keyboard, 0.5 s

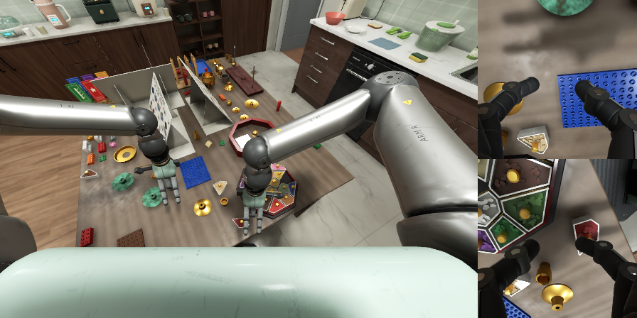R 51 611 200, 0 100 -2, -4 -2 -100, 36, tips 0 -28 145, 23 98 133, 0 26 146, -23 103 129. L -280 607 300, -8 100 -5, -26 3 97, 36, tips 0 28 145, 23 -98 133, 0 -26 147, -23 -103 129. Base. Head 0 56. Camera 721, 0 83 56, 100 0 0

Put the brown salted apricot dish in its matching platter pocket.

R> a36 f33 s42 e24 L> a138 w24 e16 j2
